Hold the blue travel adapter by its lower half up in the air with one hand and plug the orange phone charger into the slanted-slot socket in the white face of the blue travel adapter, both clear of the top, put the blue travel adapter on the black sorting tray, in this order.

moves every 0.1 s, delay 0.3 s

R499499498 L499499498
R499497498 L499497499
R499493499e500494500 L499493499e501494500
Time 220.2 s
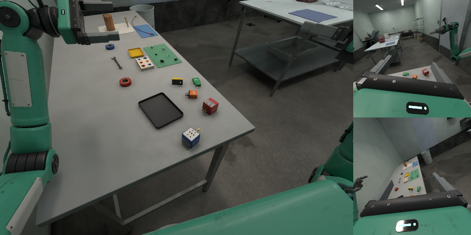C548 R594543363452507587584531544110e624628290 L463541371595507532528533410110e404608296

R499486499e499488500 L499487498e501488500
R499480498e499482500 L499481498e501482500
R499476498e501477501 L499476498e500477501
R500471498e504473503 L500471498e500474503
R500473498e502475503 L500474498e500476502
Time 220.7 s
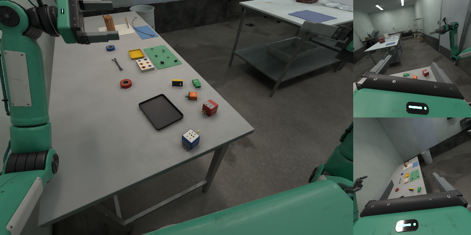C548 R594543363452507587584531544110e624628291 L462540371595507532528533410110e404608296

R499477498e500478501 L499477499e500478501
R498479499e499480500 L498479499e500479500
R498479499e499480499 L499479498e501480500
R499478498e499480500 L499479498e501480500
R500478498e499480500 L499478498e501479500
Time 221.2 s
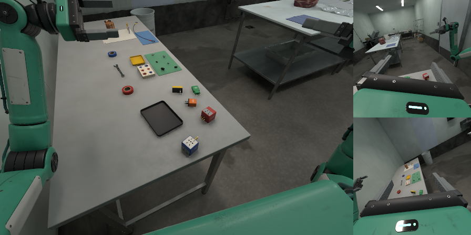C548 R594541363452508587584531544110e625626291 L462539371595507532528533410110e404607297

R500478498e499479500 L499478498e500478500
R499477498e500478500 L499477498e500478501
R499477498e500479501 L499478499e501478501
R499478499e499480500 L499479499e501480500
R499478499e499479500 L500478498e501479500
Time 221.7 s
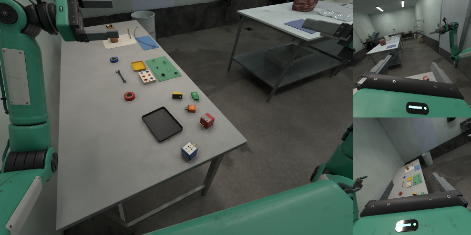C548 R595541363452507587584531544110e625627291 L463539371595507532527533410110e404607297

R499477498e500479500 L499477498e500478500
R499478498e499480500 L499479498e500479500
R499483498e496484498 L499484498e501483498
R499489498e496490497 L499490498e501488498
L499495499
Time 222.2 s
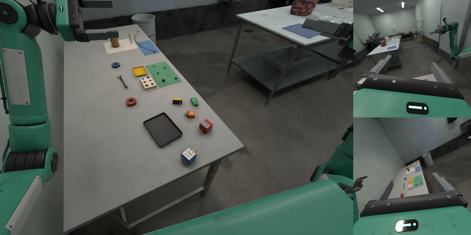C548 R595541363452507587584531544110e625627291 L463539371595507532528533410110e404607297

hold
R499499499
hold
hold
R494508501496503502460 L506503491500500496480
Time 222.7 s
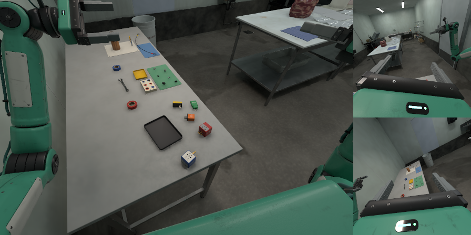C548 R594543363452507587584531544110e624628290 L463541371595507532528533410110e404608296

R489520506491506504460 L514510484500499493500
R483533512486509507460 L523520478499498490500
R479541514482511509500 L528527475499498488500
R476546515480512510500 L530533474498497488500
R476547515479513510500e486509504 L529535475498496490500
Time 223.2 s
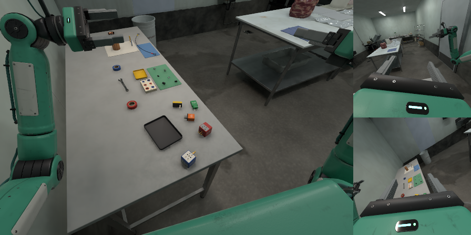C548 R591551366458515590585540533069e623630288 L468545366594499533532530410090e408618291

R476547515479513511500 L527538477497496493500
R475547514479512510500 L525541480497495495500
R475547514479512510500 L524543482496495497500
R475546513480513510500 L523545483495495498500e522529460
R475546513480513510500e493499510 L522547484495494500500
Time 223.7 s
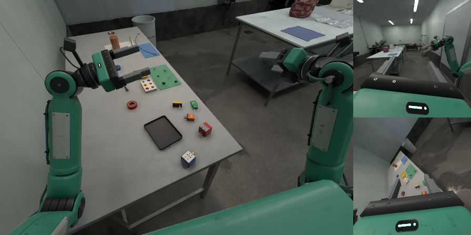C548 R578577375473543586578562494066e615635290 L484565355590486541543520412090e421642272

R474546513479512510500e510489508 L521548485495494502500
R475546513479512510500e516483510 L520549486494495503500
R475546512479512510500e513483513 L519550486493495504500
R474546512480512511500e506485516 L517551487493494505500
R474545512480512511500e498490517 L516552487492494506500
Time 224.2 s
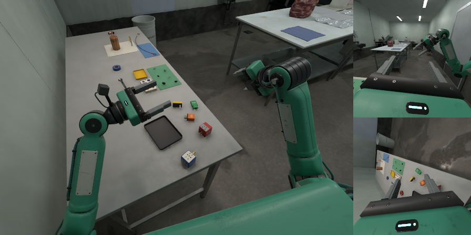C548 R565603383481569570560565453066e614633295 L496590347585491551552512415090e431654250

R474545512479513511500e487496518 L514552487492495507500
R473544512479513511500e476503517 L514553486491495507500
R472544512480512510500e477502517 L513553485491495507500
R472545511480512510500e475503516 L512553484491495508500
R473544511480512511500e468507514 L510553484490495509500
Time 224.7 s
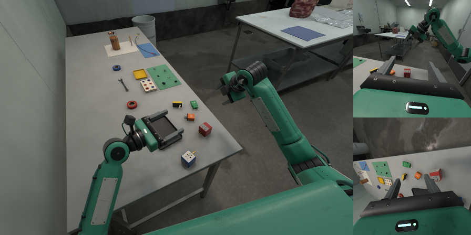C548 R552627390480587545533549419066e610630303 L504618341580508560560506420090e437660231

R473543511480512511500 L509554483489495509500
R472543512480513511500 L508554482489496509500
R472541512480512510500 L507552482489496509500
R477534509484510508500 L505542485491497508500
R484523506489507506500 L504531488494498506500
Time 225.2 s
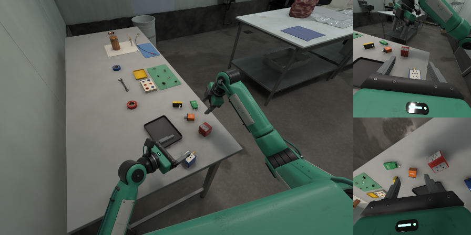C548 R537652397469594516506518402066e594633310 L510647332571531563566502425090e445661214

R492511502495504503500 L501516492497499503500e503499495
R497502500 L500504496498499501500e499500500
Le499500502
R500499499500500500500
hold
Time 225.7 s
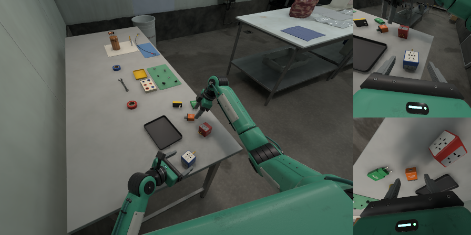C548 R530663400462592502494500400066e584633314 L512661327566544562568500427090e449660208

hold
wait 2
R499497498 L499499498
hold
L499499498
hold
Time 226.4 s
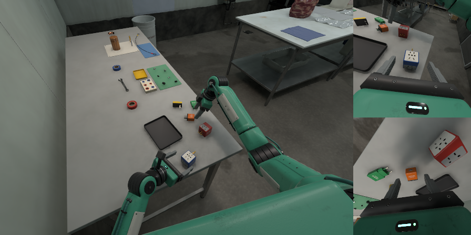C548 R530663400462592502494500400066e584633314 L512661327565544562569500427090e449660208

L499499499
hold
R497504499500500500496 L502504502501500500486
R492513500 L507515507
R489520500 L511521511
R488520500 L511522511
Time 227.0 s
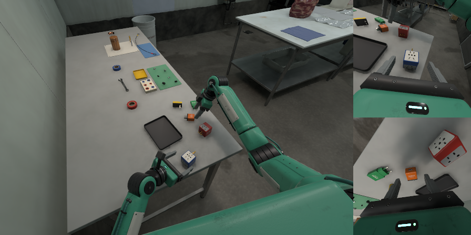C548 R530663400462592502494500400062e584633314 L512661328565544562569500427080e449660208

R490518500 L509519509
R492515500 L507517507
R494510499 L505511504
L502505501
hold
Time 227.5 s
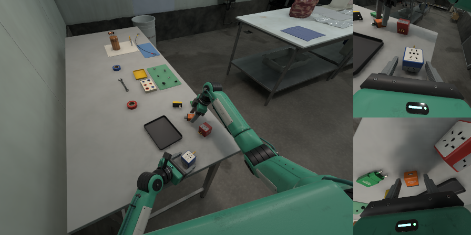C548 R525674400462592502494500400062e580635313 L518673333565543562569500427076e452660212

hold
hold
R499499499500501500460 L500499499500500500460
R499499499500500500460 L500499499500500500460
R499498499500500500460 L500498499500500500460
R500498499501500499460e496501500 L499498499500500500460
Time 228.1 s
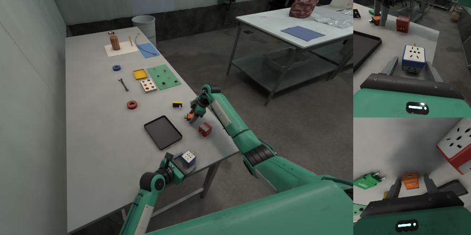C548 R524675400462592502494500400062e580635313 L518674334565543562569500427076e452660213

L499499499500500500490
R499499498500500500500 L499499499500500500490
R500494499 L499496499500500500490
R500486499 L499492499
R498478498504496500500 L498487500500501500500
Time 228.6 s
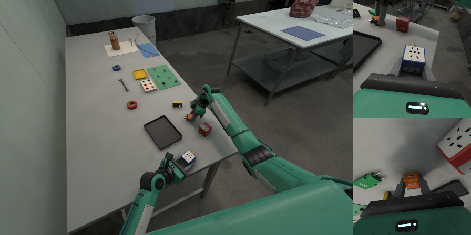C548 R524675400462593503494500400036e579636313 L518674334565544562569500427050e452660213

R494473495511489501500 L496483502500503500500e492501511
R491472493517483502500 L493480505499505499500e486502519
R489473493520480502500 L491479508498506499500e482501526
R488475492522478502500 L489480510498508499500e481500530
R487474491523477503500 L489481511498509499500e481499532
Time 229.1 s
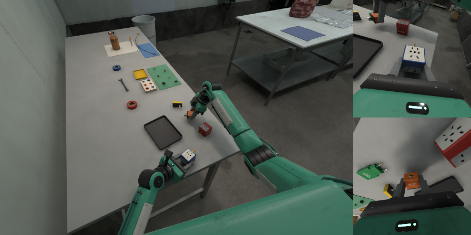C548 R523666399461592508504510401037e583636311 L517669335567544560567500425050e450660217

R487475490524476503500 L488481512497509498500e481497533
R486474491524476502500 L487482513497509498500e480495535
R486474490524476502500 L487482514497510498500
R485474489524476503500 L486482514497511499500
R486474489524476503500 L485482515496511499500
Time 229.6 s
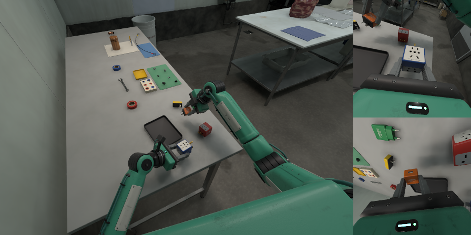C548 R517653395450582526541549423036e592637306 L512659341576545547555495416050e440659233

R486474489524476503500 L485482515496511499500
R486474488524476503500 L485482515496511498500
R485474487524476503500 L485482515497511498500
R486474487524476502500 L485482514497511498500
R486474487524476502500 L485482514496511499500
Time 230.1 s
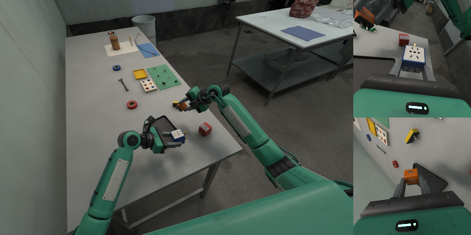C548 R509639390433566533561575474036e599637303 L505650349585546528537488408050e432654252

R487474487524476503500 L485483514496510499500
R487474486524476503500e499498504 L485483514497510499500
R486474485525476503500 L486485512497510499500
R486474485525476502500 L488486510498509499500
R487475485524476502500 L489487509498507499500
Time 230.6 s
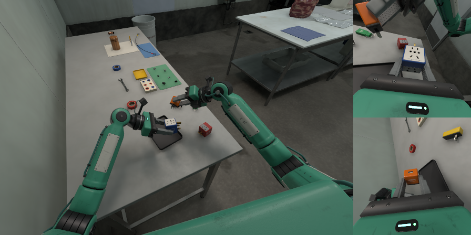C548 R502627384417550525556575535036e603634303 L497641357589544507518480404050e427645269

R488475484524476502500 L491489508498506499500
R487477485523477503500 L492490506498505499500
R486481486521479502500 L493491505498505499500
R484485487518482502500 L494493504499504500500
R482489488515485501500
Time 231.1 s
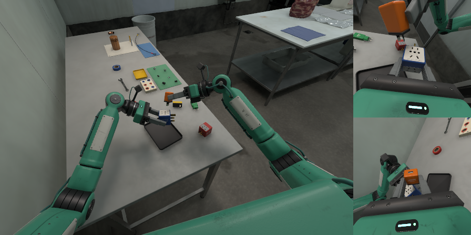C548 R496614376408539506526550582036e600631309 L492635363590543492503476403050e425636280

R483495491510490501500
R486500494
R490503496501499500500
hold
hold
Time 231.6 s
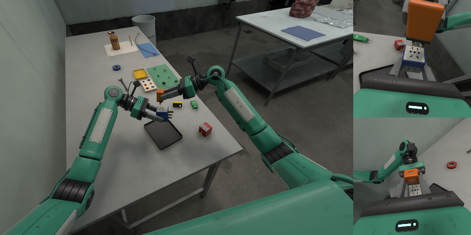C548 R488609371407536491501527596036e594630313 L490633365590542488499474403050e425634283

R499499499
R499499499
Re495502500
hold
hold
